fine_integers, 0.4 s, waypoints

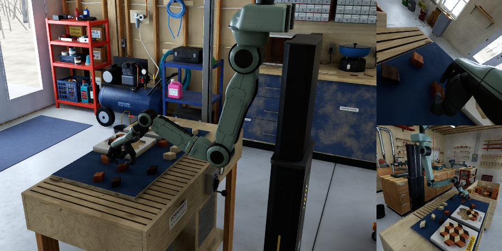R 610 61 43, 0 0 -100, 99 14 0, 20, tips 22 29 129, 23 84 131, 8 52 89, -14 49 80. Base. Camera -304 1361 827, 39 -85 -36, -91 -41 0
61005,6059,4279,20600,23692,-35,2009,2214,2887,12895,2251,8366,13070,797,5245,8919,-1385,4867,7969,0,0,0

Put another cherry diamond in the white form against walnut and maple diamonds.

61010,6163,3820,20590,23675,-4,1678,2217,3023,12805,2340,8145,12974,798,5246,8825,-1350,4892,7947,7,0,6
